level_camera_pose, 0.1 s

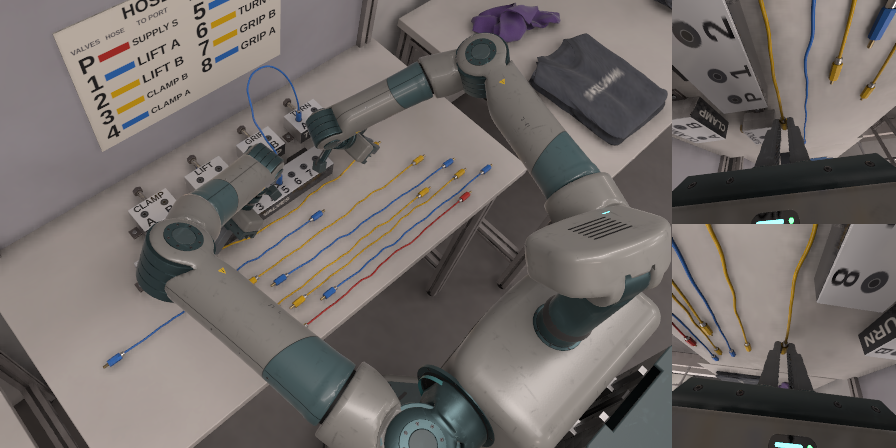R 189 1148 904, 49 75 44, -67 -1 75, 13. L -189 1139 568, -49 76 -43, 66 0 -75, 13. Base. Camera 2038, 8 86 50, 100 -9 0
R547787476549575544433499575013 L453785392451576457566500425013 B500500500

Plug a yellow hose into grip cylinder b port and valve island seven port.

R547774476544582536437500578000 L454768393460583461568498427000
